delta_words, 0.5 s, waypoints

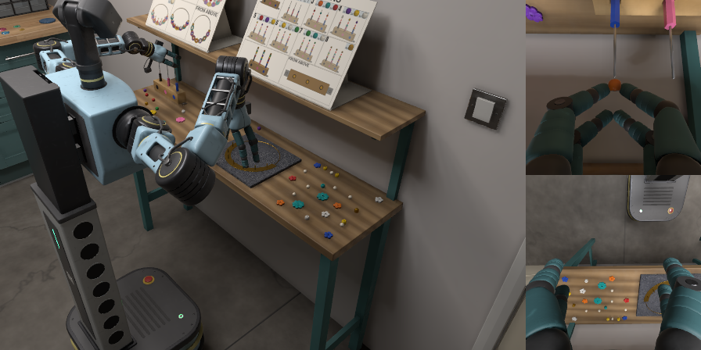R -70 635 997, 0 100 0, -67 0 74, 112, tips 19 -66 131, 19 66 131, -19 66 131, -19 -66 131. L -367 720 1836, 62 55 56, -67 0 74, 9, tips 19 14 131, 19 -11 130, -19 -8 129, -19 8 130. Base. Camera 1706, 0 58 81, 100 -1 0

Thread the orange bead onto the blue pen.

R right 0 tipaway 0m500500500r500500500 L left 1 down 4 close 9t500497499i500506498m500500500r500500500 B500500500
